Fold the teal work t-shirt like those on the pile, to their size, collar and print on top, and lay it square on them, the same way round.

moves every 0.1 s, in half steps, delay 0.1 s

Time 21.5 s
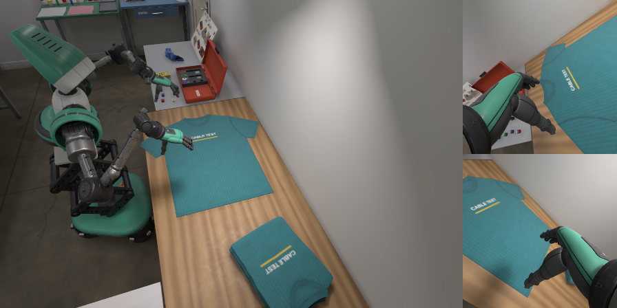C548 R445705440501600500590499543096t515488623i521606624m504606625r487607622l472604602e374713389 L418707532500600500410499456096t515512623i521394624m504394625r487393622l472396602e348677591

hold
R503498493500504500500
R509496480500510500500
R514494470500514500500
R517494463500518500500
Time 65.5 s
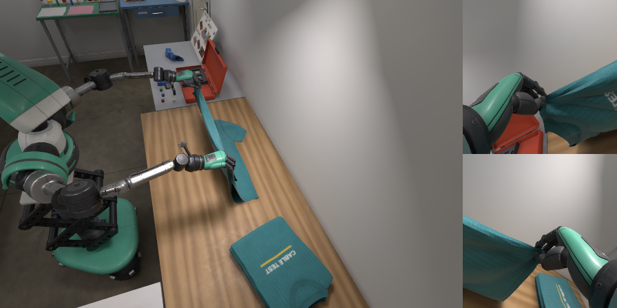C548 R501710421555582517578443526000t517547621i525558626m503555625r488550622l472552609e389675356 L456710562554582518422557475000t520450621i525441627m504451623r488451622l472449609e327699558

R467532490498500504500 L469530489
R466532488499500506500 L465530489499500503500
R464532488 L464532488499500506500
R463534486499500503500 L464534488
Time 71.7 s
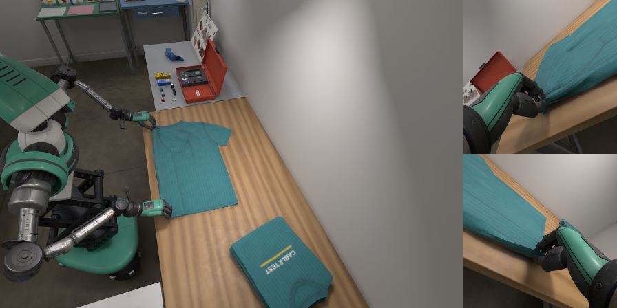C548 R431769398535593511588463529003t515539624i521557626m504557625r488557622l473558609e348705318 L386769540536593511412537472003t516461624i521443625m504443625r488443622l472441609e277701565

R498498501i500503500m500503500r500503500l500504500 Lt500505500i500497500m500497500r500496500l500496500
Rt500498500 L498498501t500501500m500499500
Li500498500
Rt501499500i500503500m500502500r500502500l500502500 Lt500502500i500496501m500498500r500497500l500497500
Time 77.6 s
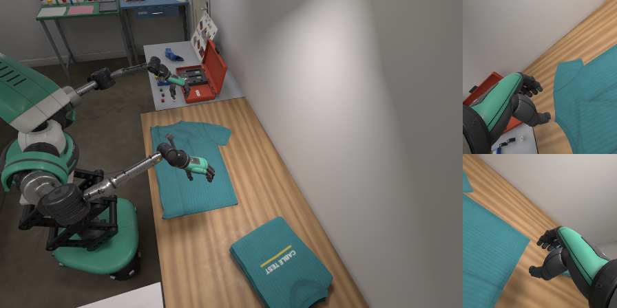C548 R472713410501600500595499530051t515514625i521580625m504580625r487581622l472582609e383671349 L434713545500600500405500470052t515487625i521420626m504420625r488419622l473418610e333695554

B518496500
B523494500
B526493500
B529492500
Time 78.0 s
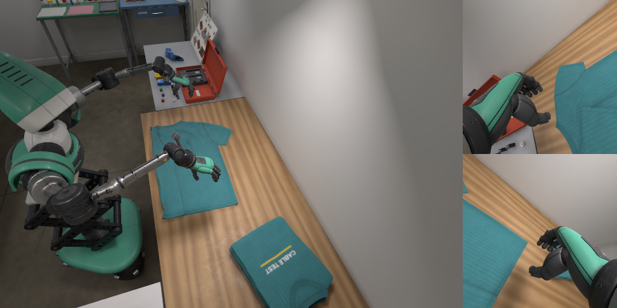C548 R479713410501600500595499530051t515514625i521580625m504580625r487581622l472582609e390671349 L441713545500600500405500470052t515487625i521420626m504420625r488419622l473418610e340695555

B532492500
B535491500
B536491500
B537491500
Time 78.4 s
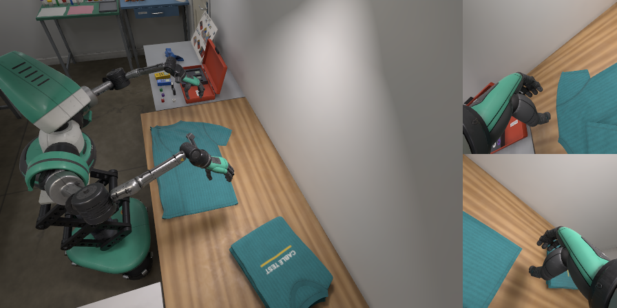C548 R493713411501600500595499530051t515514625i521580625m504580625r487581622l472582609e404671350 L456713546500600500405500470052t515487625i521420626m504420625r488419622l473418610e354695556

B537491500
B536491500
B534491501
B531492501
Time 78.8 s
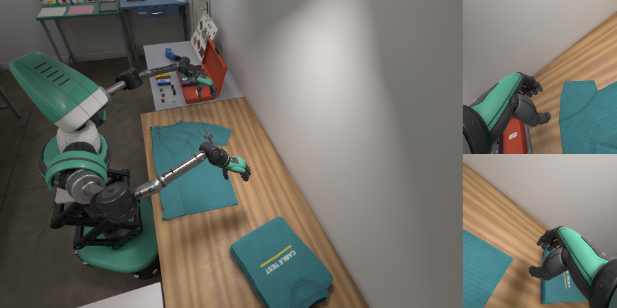C548 R510714412501600500595499530051t515514625i521580625m504580625r487581622l472582609e421671351 L472714547500600500405500470052t515487625i521420626m504420625r488419622l473418610e371695557

B528492500
B525493499
B521495500
B516496500
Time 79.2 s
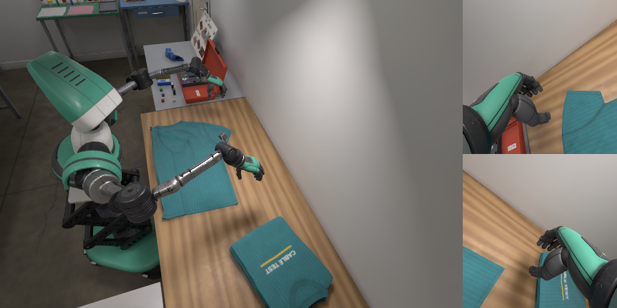C548 R523714413501600500595499530051t515514625i521580625m504580625r487581622l472582609e434671352 L485714548500600500405500469052t515487625i521420626m504420625r488419622l473418610e384695557

B511497500
R496496500 B506498500
hold
hold
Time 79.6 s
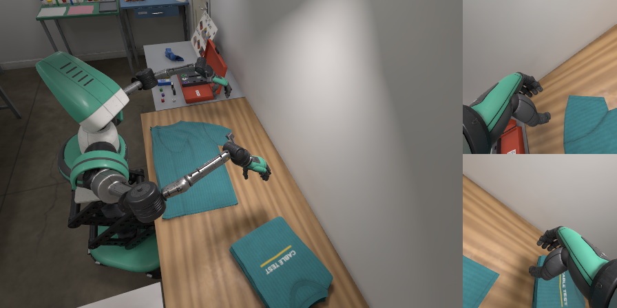C548 R529714413501600500595499531051t515514625i521580625m504580625r487581622l472582609e439671352 L491714548500600500405500469052t515487625i521420626m504420625r488419622l473418610e389695558

hold
hold
hold
hold
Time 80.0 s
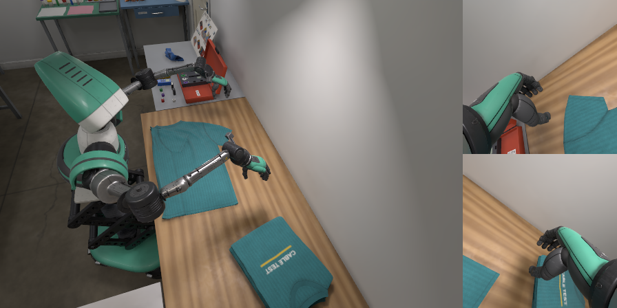C548 R528713413501600500595499531051t515514625i521580625m504580625r487581622l472582609e439671352 L490713548500600500405500469052t515487625i521420626m504420625r488419622l473418610e389695558

hold
hold
R497506502500494500500 L499506498500506500500
R493514504500488500500 L501514497502510499500
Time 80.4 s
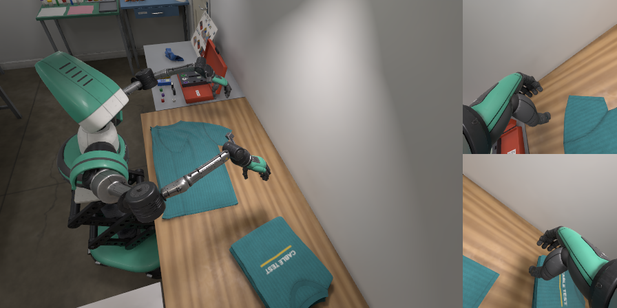C548 R528714413501600500595499531051t515514625i521580625m504580625r487581622l472582609e439671352 L491713548500600500405500470052t515487625i521420626m504420625r488419622l473418610e389695558

R491520504500484500500 L503520498502514499500
R491520504499482498500t500501500r500499500 L505520497502516499500
R491522504499480498500 L504522495500518500500
R490524506500478500500 L502524496502518499500t500499500m500501500
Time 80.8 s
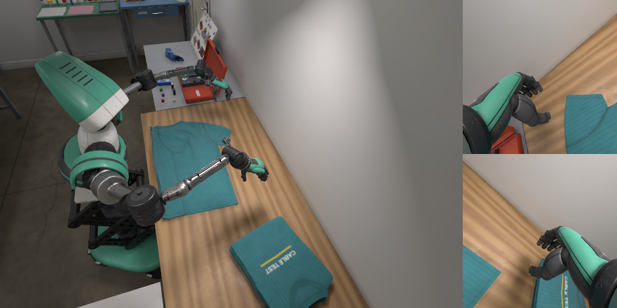C548 R527718414502600499590499543051t515514625i521580625m504580625r487580622l472582609e439673350 L491718547501600501402501481052t515487625i521420626m504420625r488419622l473418610e388698558

R489526505500476500500 L502528496503520501500
R487528506502474499500t500501500i500499500l500499500 L504528495503522501500
R487530506500474500500m500499500 L504528495502522499500
R487530506499472498500 L504532495502522499500i500501500r500501500l500501500
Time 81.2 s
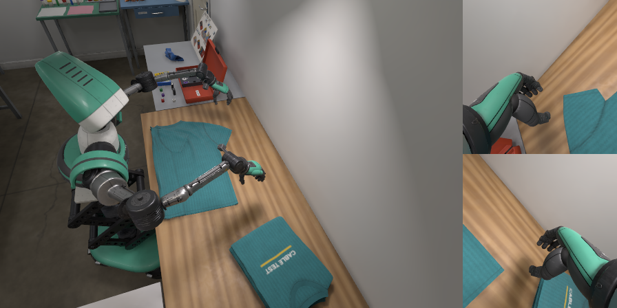C548 R524724416502600500581499559050t515514625i521579625m504580625r488580622l472582609e439676348 L492724546501600503400501496051t515486625i521420626m504420625r488419622l473418610e388700559

R485532507499472498500 L504534495502524499500
R485532507500472500500r500499500e501510497 L504534495502526499500
R485534507500470500500e503506501 L506532494502526499500
R487532509501470497500e503506501 L506534494502524499500
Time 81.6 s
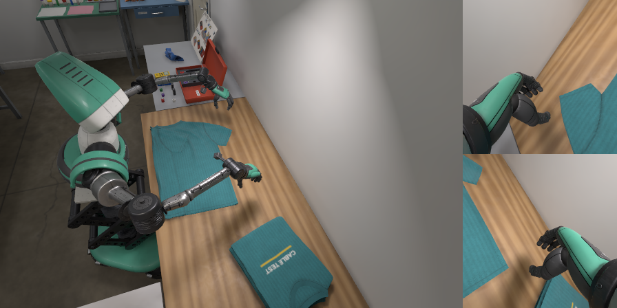C548 R521731417503600499567499574049t515515625i521579625m504579625r488580622l472581609e439679347 L493731545502600504401502515050t515486625i521421626m504420625r488420622l473418610e387704559

R485534507501470497500m500499500e504506502 L503532493502526499500
R484538505500468500500r500499500l501499500e505508504 L503538493503526501500
R487534509500468500500t500501500i500499500e508506509 L506536494503526501500
R487532509499470498500e508504509 L506532494502526499500t500499500i500501500
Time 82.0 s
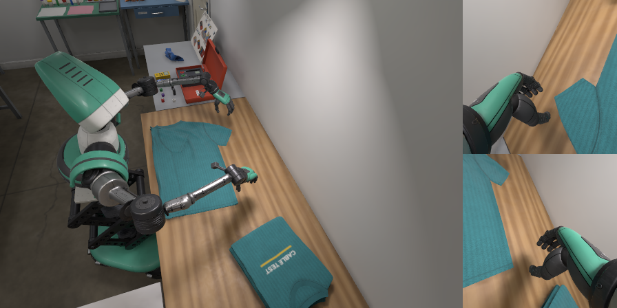C548 R519738419504600500550498587048t515515625i521579625m504578625r488579622l472581609e440681348 L494738544503600505405501531050t515486625i521421626m504420625r488420622l473418610e388707558

R484536505499470498500e509506511 L504536495502526499500m500501500
R485532507499470498500t500501500l500499500e509506511 L504532495502524499500
R485532507499472498500e512510511 L502534496503524501500
R487530506500472500500r500499500 L504532495502524499500t500499500r500501500l500501500
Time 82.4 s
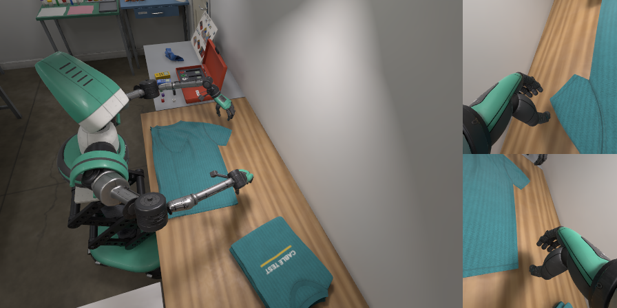C548 R516746421506600500527499596047t515516625i521578625m504578625r488578622l473580609e442682350 L495746543505600506414501551049t515485625i521422626m504421625r488420622l473418610e390710556

R487530506500474500500i500499500m500499500 L504530495502522499500
R487528506499474498500t500501500e512506516 L504528495502522499500
R489526505499476498500 L503526493502520499500
R490524506500478500500l500499500 L502526496503518501500m500501500
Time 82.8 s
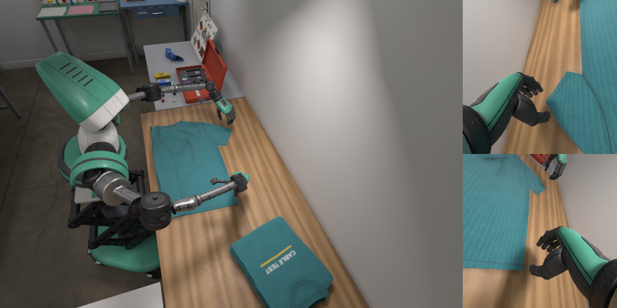C548 R513753422507600500507499600046t516516625i521577625m504577625r488578622l473580609e444685352 L497753542507600506424501565048t515485625i521422626m504421625r488421622l473419610e393713553

R489526505500480500500i500499500 L502524496503518501500
R491522504499480498500t499501500r500499500 L502522496502516499500
R492518503499482498500m500499500 L502520496500514500500
R493514504500486500500 L501516497500512500500
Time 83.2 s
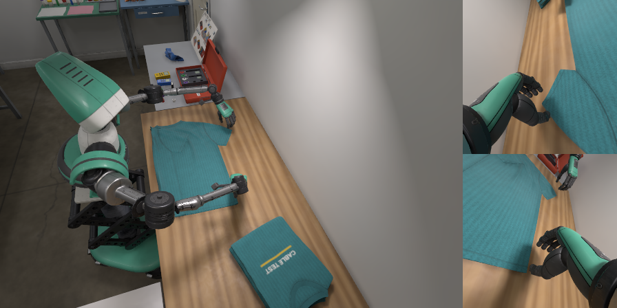C548 R511758423507600501493500600045t515517625i521577625m504577625r488577622l473579609e446687355 L497757541508599507432501573048t515485625i521422626m504422625r488421622l473419610e396714550

R495508503 L501508497500508500500
hold
R499500498500500500500
hold
R498500501 L500500500
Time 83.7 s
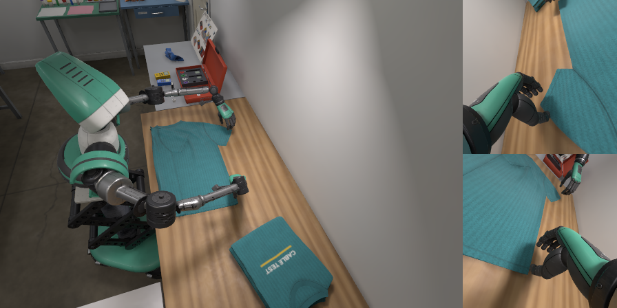C548 R510760423507600501487500599044t515518625i521576625m504576625r488577622l473579609e447689356 L497760541508599506436500577048t515485625i521422626m504422625r488421622l473419610e398715548

R497504502 L500506500
R493512504 L500512500
R492518505 L500518500502500499500
R492520505500498500500 L500520500
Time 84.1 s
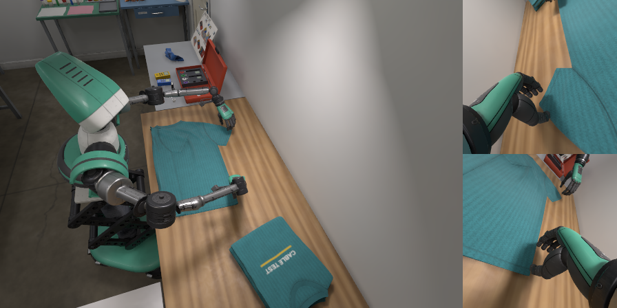C548 R509762424507600501487500599044t515518625i521576625m504576625r488577622l473579609e447689356 L498762541508599506436500577048t515485625i521422626m504422625r488421622l473419610e398715548

R492522505 L500522500
R492524503 L500524500
R496524500e502496506 L498524501
R498522501e505494511 L498522501
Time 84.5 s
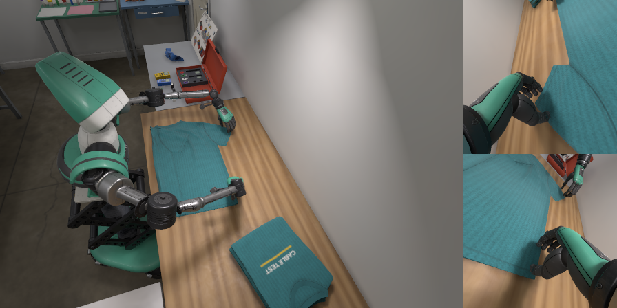C548 R508767425507600501486500599044t515518625i521576625m504576625r488577622l473579609e447691356 L498767541508599507436500577048t515485625i521422626m504422625r488421622l473419610e398717547

R500518500e503496508 L500518500
R499518498 L500516500
R500512500 L500514500
R500510500 L500508500
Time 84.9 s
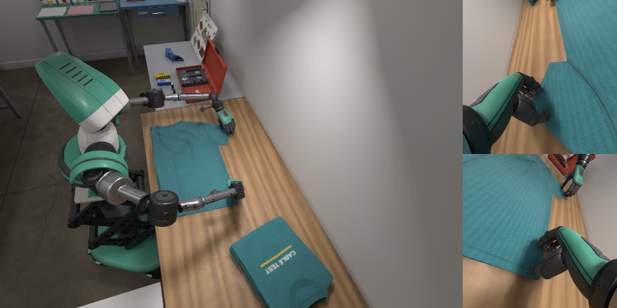C548 R508771425507600501486500599044t515518625i521576625m504576625r488577622l473579609e448690358 L498771541508599507436500577048t515485625i521422626m504422625r488421622l473419610e398719546

R500508500e503494508 L498508501
R498508501e503494508 L498508501
L500508500
R500508500498500501500t501500499 L500508500501500502500
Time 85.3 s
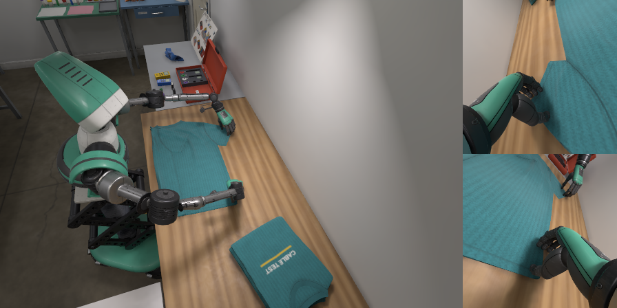C548 R508772425507600501486500599044t514517625i521576625m504576625r488577622l473579609e448690359 L498772541509599507436501577048t515484625i521421626m504422625r488421622l473419610e398719546

Li500501500
Ri500501500 Lt501499500
hold
Rt501502500i500499500m499498500r500498500l500498500 Lt501497500i500503500m500502500r500503500l500501500
Rt501506500i500497500r500494500l500494500 Lt501493499r500507500l500506500
Rt501513498i500493499m500497499 Lt501486498i500507499m500504499
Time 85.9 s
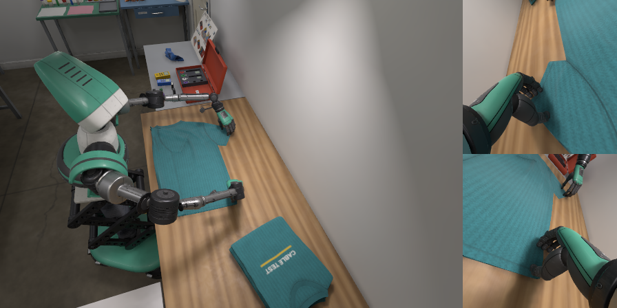C548 R508772425507600501486500599043t515517624i521576625m504576625r488576622l473578609e449690359 L498772541509599507436500577047t514484624i521422625m504423625r488422622l473420610e399719546

Rt501518497i500490499m500496499r500495500l500495500 Lt502482497i500510499m500505499r500505500l500506500
R501506497t501517497i500490499m500495499r500497500l500497500 Lt501484497i500510499m500506499r500503500l500504500
Rt501510498i500492499m500495499r500496500l500496500 Lt501491498i500508499m500505499r500504500l500505500
Rt500503500m500496500r500495500l500495500 Lt500498500m500504500r500505500l500505500
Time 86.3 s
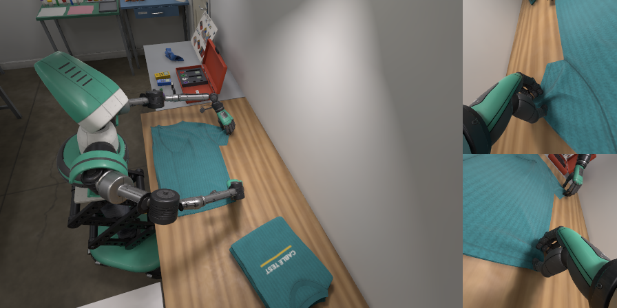C548 R508772425507600501486500599020t516534621i521568624m504571624r488570622l473572609e449690359 L498772541509599507436500577023t516467622i521430624m504428624r488429622l473427610e399719546

Rt499498501i500497500m500497500r500495500l500495500 Lt499503501i500502500r500505500l500505500
Rt499496502m500498501r500496500l500496500 Lt499504502r500504500l500504500
Rr500497500l500497500 Li500500501r500503500
Rt500499500i500498500m500498500r500497500l500497500 Lt500501501i500501501m500501501l500502500
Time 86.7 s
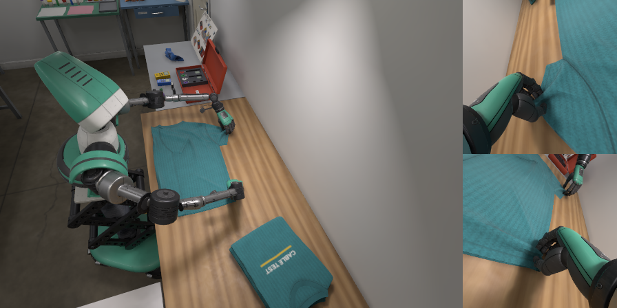C548 R508772425507600501486500599015t516536622i521564624m504567624r488564622l472566609e449690359 L498772541509599507436500577019t516467622i520434624m504432624r488434622l473433610e399719546

Rt500501500m500498500 Lt500495499i500504500m500503500r500502500l500502500
Rt500503500i500497500m500498500r500498500l500498500 Lt501491497i500505499m500504499r500502500l500502500
Rt501508498i500494499m500497500 Lt501488496i500507498m500505498r500503500l500503500
Rt501513496i499491498m500495499r500498500l500498500 Lt501489496i500507498m500505499
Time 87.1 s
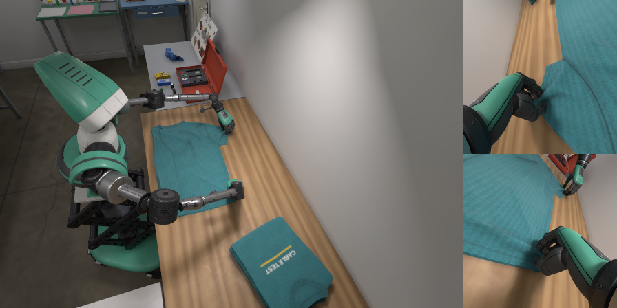C548 R508772425507600501486500599014t516535622i521564624m504565625r488561622l472563609e449690359 L498772541509599507436500577013t516464622i520437624m504435624r488437622l473435610e399719546

Rt501515494i499489497m500494498r500498500l500498500 Lt501488496i500508498m500505499
Rt501515494i499489497m500494498r500497500l500498500 Lt501486494i500509497m500505499r500502500l500501500
Ri500490497l500498500 Lt502483492i500511496m500505498l500502500
Rt502516493i500488496m501495499r500498500l500498500 Lt502481491i500513496m500506499r500503500l500503500
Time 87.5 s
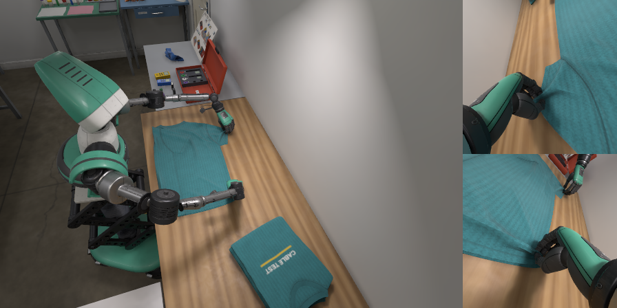C548 R508772425507600501486500599001t516543620i520559624m504559623r488559622l472561609e449690359 L498772541508599507436500577001t517456620i521441623m504440623r488439622l473437610e399720546

Rt502519491i500486495m501494498r500498500l500497500 Lt502479489i499515495m500506498
Rt502521489i499484494m501493498r500498500 Lt502479489i499516495m501507498r500502500l500502500
Rt502523488i499483493m500492497r500498500l500498500 Lt502478488i499517494m501507498r500502500l500502500
Rt502524487i499482493r500498500l500498500 Lt503477488r500502500
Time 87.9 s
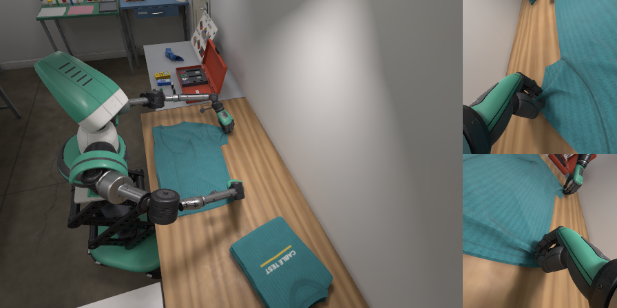C548 R508772425507600501486500599000t517544621i521559624m505558624r488556622l472558609e449690359 L498772541508599507436500577000t517455620i520441624m504442623r488442622l472440610e399719546

Ri499481493m500492497 Lt503476487i499518493m500508497r500503500l500502500
Rt503525487r500498500 Ll500502500
Rt503525486i499480492m500491496l500499500 Lt502475487i500519493m500508497
Rt503526486r500498500l500498500 Lr500501500l500502500
Rt503527485m501491496 Lr500501500
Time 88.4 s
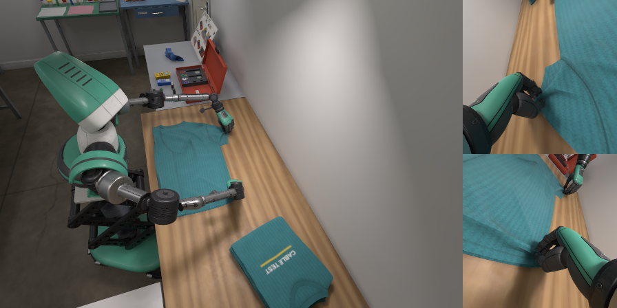C548 R508772425507600501486500599000t516544621i520559625m504557624r488554622l472556609e449690359 L498772541509599507436500577000t517455621i521441625m504443624r488445622l472443610e399719546

Ri499479492 Lt502474486i498520492m501509497r500502500l500502500
Lm501509496
Rm500491496r500499500 Lt502473485
Ri504478491l500499500 Li499521492m500509496r500501500l500501500
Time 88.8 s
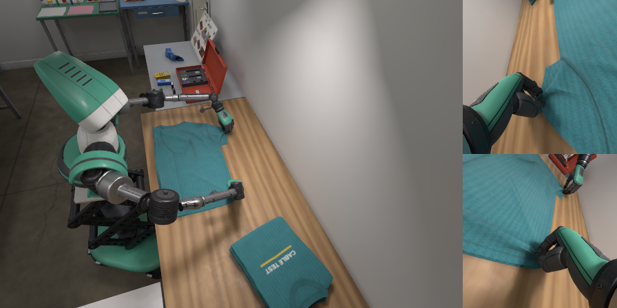C548 R508772425507600501486500599000t515544621i516559625m504556624r488552622l472554609e449690359 L498772541509599507436500577000t517455621i520441625m505444625r488447622l472445610e399719546

Rm500491496 Li499521491
Rt505528485m501491496 Lm500510496
R500504500 L498502501i499521491r500501500
R499498498r500499500 L498490501t503472485
R499494498 L497478499l500501500
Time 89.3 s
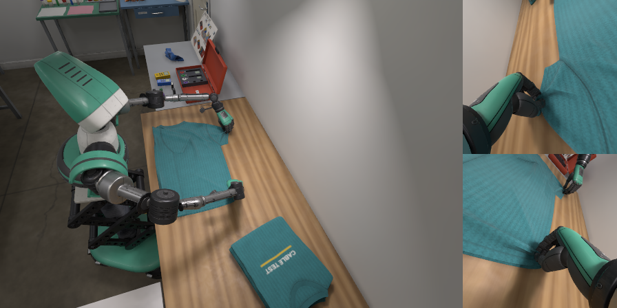C548 R508772425507600501486500599000t516544622i518559626m504555624r488552622l472553609e449690359 L497772541508599507436500577000t516455621i516441625m504445624r488448622l472446610e398719546

R499488498l501499500 L496466498
R497482499m500491496 L492462498t503472484i504523490m501510495r500501500e489482516
R494480499501500497500 L489460498499502498500
R494480499501498497500 L487460499
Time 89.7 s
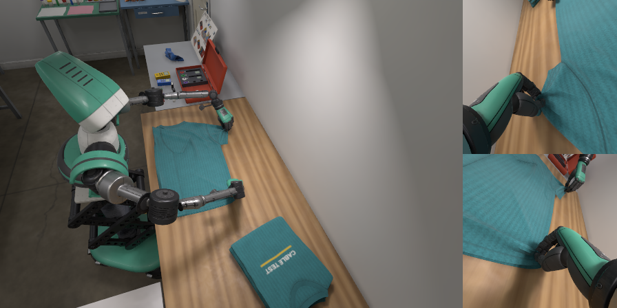C548 R508770425507600501486500599000t516544622i518559626m504555624r488551622l473553609e448688359 L497766541508599507436500577000t517455622i516441626m504445625r488449622l472447610e397717548

R493480497502498496500t503528484i501477490 L486460497497504499500i504523491
R493482497502498496500 L483462496497506499500
R491484497502498496500i499476490r500499500 L480462494
R488484496502498496500t502526485i492480491m501493497l500499500 L478464495498504501500l500501500
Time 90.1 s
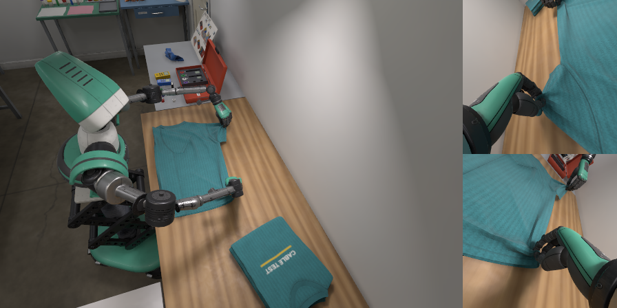C548 R506766425509600502485499599000t518547621i528557625m503552623r488551622l473552609e446686356 L494758540510599506438501579000t519455622i519441626m505446625r488449622l472447610e394715552

R488484496502498496500 L478466495497504499500r500501500
R490486495501498497500t504525486i498476490 L480472494497504499500i499524490
R491488497501498497500 L482478495
R493494497i500474489r500499500 L486484497500502500500t501471484
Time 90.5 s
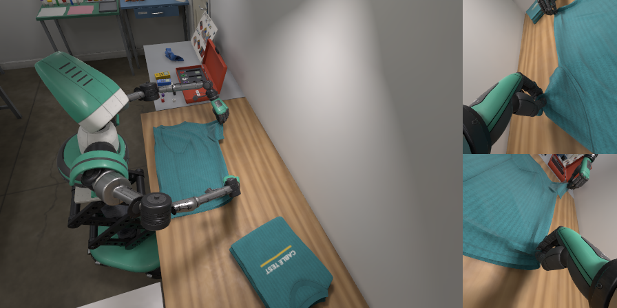C548 R504762424512599504483498599000t517548620i519561627m503553624r488550622l473552609e444685352 L489751539510599504441503580000t520455622i521441626m505446624r488450622l472448610e390714555

Rt502525486i495474489m501492496l500499500
Lm500508496l500501500
Lt499471483
Rr500499500
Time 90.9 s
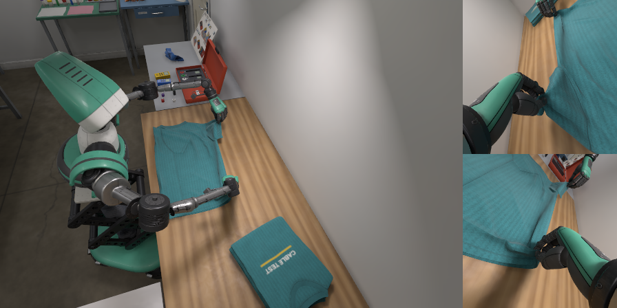C548 R503762424513599504483498599000t517550621i524560627m504552624r488549622l473551609e443685351 L487749538510599504441503581000t521454622i525441627m505448624r488450622l472448610e388713556

L500498500
Rt503525485 Lm500508496r500501500
hold
hold
Ri496473488
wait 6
R494496499501498497500 L489492498500502500500
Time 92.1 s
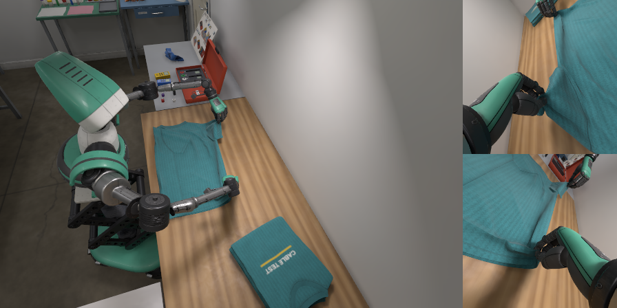C548 R503762424513599504483498599000t517550621i523560627m503552624r488548622l473551609e443685351 L487749538510599504441503581000t521454622i525441627m505449624r488451622l472449610e388713556

R489494498 L477484493500504500500
R485494495501498497500 L470480491499506498500
R486494493502498496500 L466480488501506497500
R485494495501498494500 L464482488502506499500
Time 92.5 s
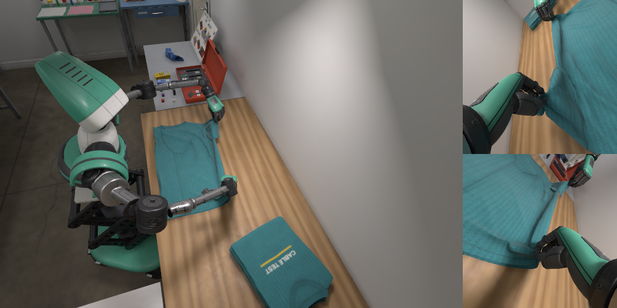C548 R501761423515599505481498598000t517550621i523560627m503552624r488548622l473551609e442684349 L482745537511599503444503583000t521454622i525441627m505449624r488451622l472449610e385713558

R484494494501498494500 L462482489500506500500e469490518
R481494493501498494500 L457482489500508500500
R481494493501498494500 L454482487502508499500
R480496494502496496500 L453486485502508499500
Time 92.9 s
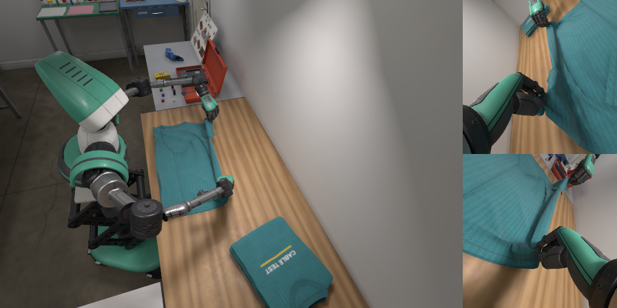C548 R498760422519598506480498598000t517550621i523560627m503552624r488548622l473551609e438684345 L474742534512599504448503586000t521454622i525441627m505449624r488451622l472449610e378712562

R478496492501496494500 L453488485500508500500
R478498492501496494500 L451494486500508500500
R478500492501498494500 L448496486502508499500
R478500492501498494500 L445502485502508499500
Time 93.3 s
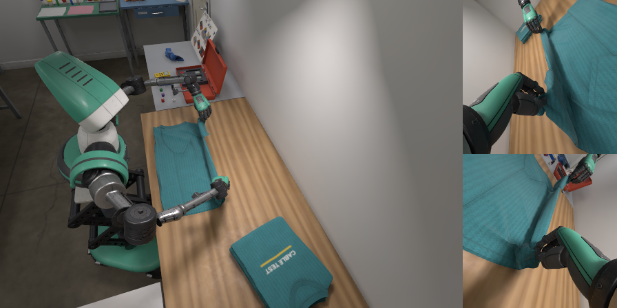C548 R494759420523597508477498597000t517550621i523560627m503552624r488548622l473551609e435684341 L463740531514599504453503588000t521454622i525441627m505449624r488451622l472449610e369711566

R476500492501496494500 L444506486500506500500
R476500492501496494500 L443512485500506500500
R476502492501498494500 L443514485502506499500
R476502492501498494500 L444518486502506499500
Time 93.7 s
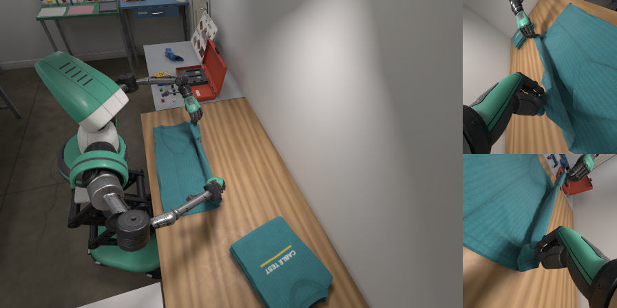C548 R489759419527596509475498597000t517550621i523560627m503552624r488548622l473551609e430686336 L451742528515599505458502591000t521454622i525441627m505449624r488451622l472449610e358709568

R476504492501496494500 L445522485502506499500
R478504492500496493500 L447524484502508499500
R481504493 L448524486500508500500
R480506494500498496500 L452524488500506500500
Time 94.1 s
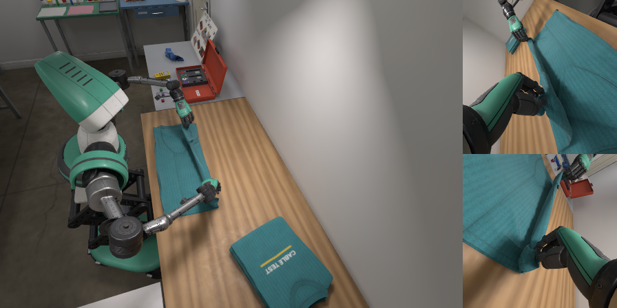C548 R484760417532594510473499596000t517550621i523560627m503552624r488548622l473551609e425689332 L439747525517598505462501593000t521454622i525441627m505449624r488451622l472449610e346706569

R480506494501498494500 L456524488500504500500
R481506493501498494500 L459526488500506500500
R483510492501496494500 L462528489501506502500
R485510495501496494500 L465528489501504502500
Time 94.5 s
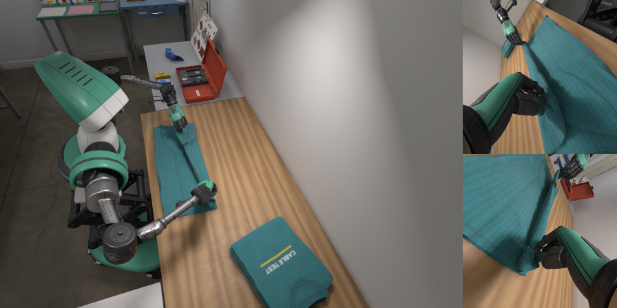C548 R480762416535593511471499596000t517550621i523560627m503552624r488548622l473551609e421692329 L430752523517598505466501594000t521454622i525441627m505449624r488451622l472449610e337701569

R486510497501498494500 L467528490500504500500
R486510497501500494500 L471528492500504500500
R488510496500500496500 L474526493501504502500
R490508495500498496500 L475524495501504502500
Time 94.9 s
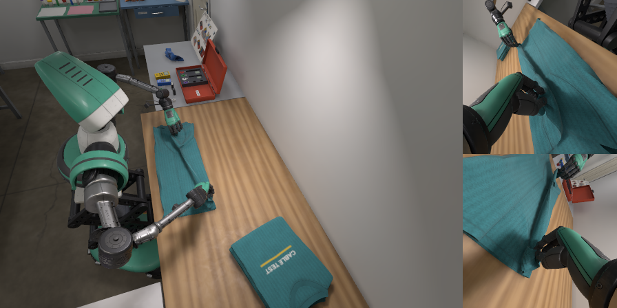C548 R477764415539591513470500595000t517550621i523560627m503552624r488548622l473551609e417695326 L423758521517598505468501595000t521454622i525441627m505449624r488451622l472449610e332697568

R492508495 L480522494
L488512496500502500500
hold
hold
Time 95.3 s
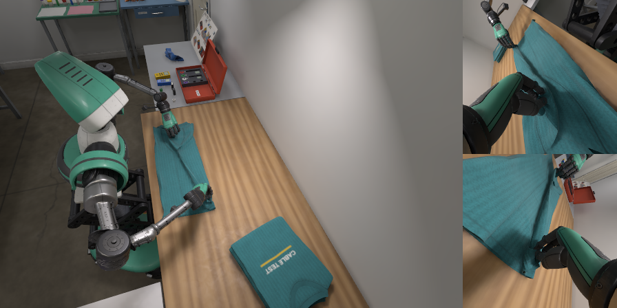C548 R476765415540591513469500595000t517550621i523560627m503552624r488548622l473551609e415697325 L420762520517598505470500595000t521454622i525441627m505449624r488451622l472449610e330696567

hold
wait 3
R500502500501500497500 L504502502
L508504502
R502504499501500497500 L508506502502500499500
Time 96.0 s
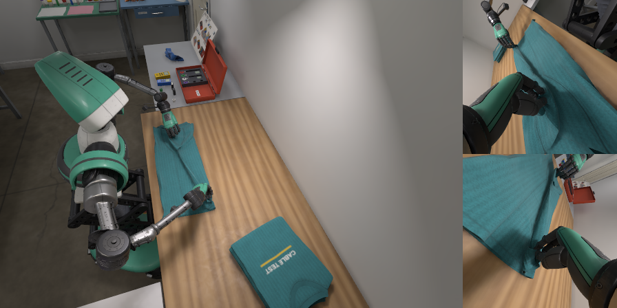C548 R476766415541590513469500595000t517550621i523560627m503552624r488548622l473551609e415697325 L420762520517599505470500595000t521454622i525441627m505449624r488451622l472449610e331696567

R504506500502500496500 L511506502
R504506500502500496500 L514508503501500497500
R504506500501500494500 L515508505
R504506500501500494500 L514508503
